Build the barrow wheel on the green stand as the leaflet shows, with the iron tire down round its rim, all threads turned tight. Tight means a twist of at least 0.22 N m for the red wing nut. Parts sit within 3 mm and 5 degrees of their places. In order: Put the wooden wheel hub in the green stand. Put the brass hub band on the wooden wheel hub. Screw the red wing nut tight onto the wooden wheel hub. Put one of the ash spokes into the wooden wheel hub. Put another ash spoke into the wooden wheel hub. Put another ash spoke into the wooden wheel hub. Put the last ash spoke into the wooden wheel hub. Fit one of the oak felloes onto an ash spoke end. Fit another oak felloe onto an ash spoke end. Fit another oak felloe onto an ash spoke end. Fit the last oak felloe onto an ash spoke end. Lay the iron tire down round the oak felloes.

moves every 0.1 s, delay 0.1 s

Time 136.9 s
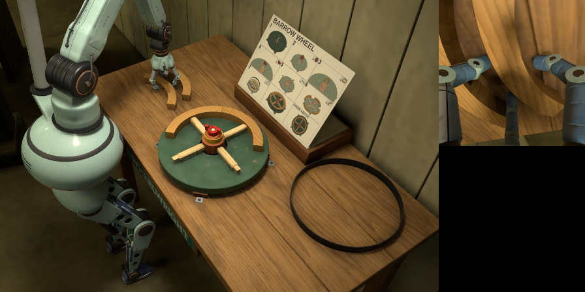C547 R443795621500600500404500526062t500461647i534519647m466520646e426653588

R499501501t500505500i496498500m504498500
R498502502500499500500
Rt500505500i496498500
Rt500505500i496498500m504498500
Rt500505500i496498500m503498500
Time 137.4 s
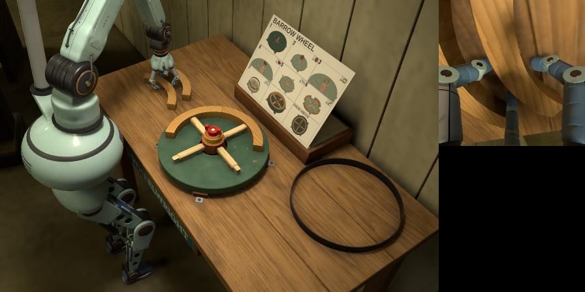C547 R443795621500600500403500526054t500466647i531518646m469518646e426654589

Rt500505500i496498500m503498500
Rt500499500i496497500m503498500
Rt500499500i496497500m503498500
Ri501500500m503498501
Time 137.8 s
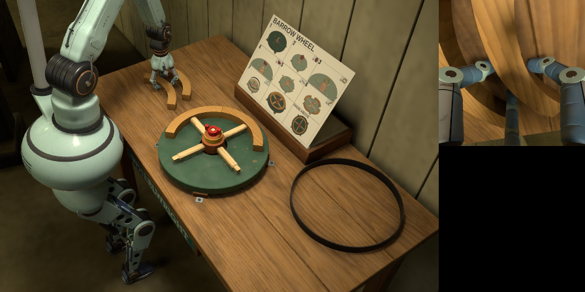C547 R443795621500600500403500525046t500469647i527516647m473516646e426654589

Ri501500500m503498501
Rt500501500i499499500m500501500
Rt500505499i492496498m505498498
Rt500509497i487493495m510495495
Rt500512496i484491494m514492494
Rm512494495
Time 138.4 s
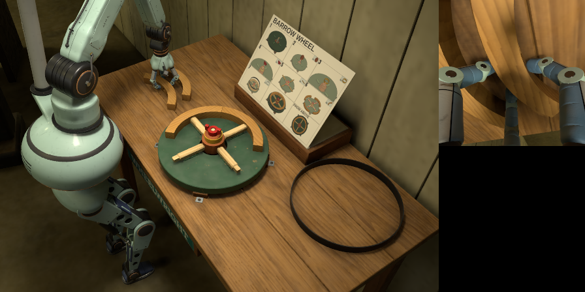C547 R443795621500600500403500526040t500472646i526515647m477512645e426654589

Rt500509497i485490493m509498497
Ri485490494m507501498
Rm508502499
R500498500i486490494m508503499
R500490500500503500500
R500480500500506500500
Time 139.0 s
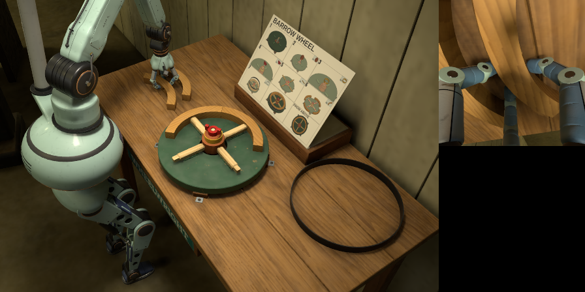C547 R443795621500600500403500525037t500474646i526515647m479509645e425653589

R502469498500514500500t500506498i485488493m508503498
R506461494500522500500
R512457489500526500500
R518456483499526501500
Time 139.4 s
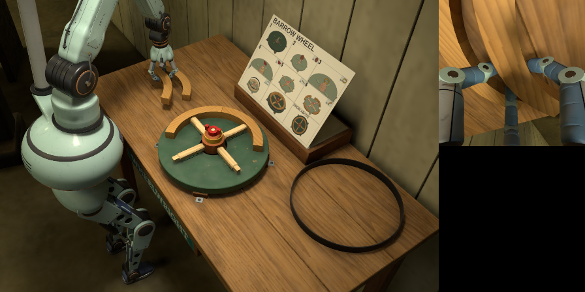C547 R444783620500600500411500545036t500474645i527515647m480510645e422645581

R523459477499526501500m507504499
R526464473500526500500
R527469468499526500500
R528472464499526500500
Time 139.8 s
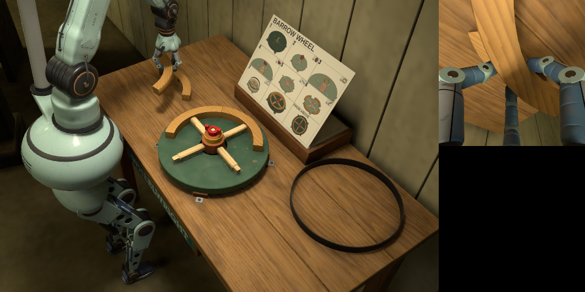C547 R453765611500600501436499577036t500474645i527515647m481510645e418635566

R527476461499526500500
R525480458499526500500m507505499
R523483455499526500500
R521486453499526500500
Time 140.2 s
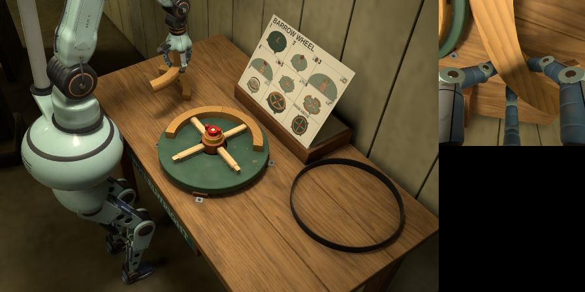C547 R465754593500600501471499596036t500474645i527515647m481511645e416630554

R517489451499526500500
R514491449499526500500
R510494449499526500500t501505498i483488492m505504499
R506497448499526500500
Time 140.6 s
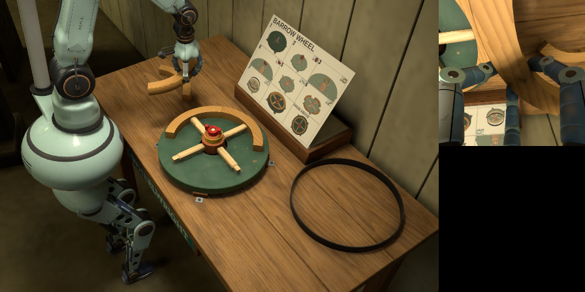C547 R473748569500600501516499599037t500475645i528515647m481511645e412626544

R503499446499526500500
R500501446499526501500
R497504447499526501500
R495506448499526500500
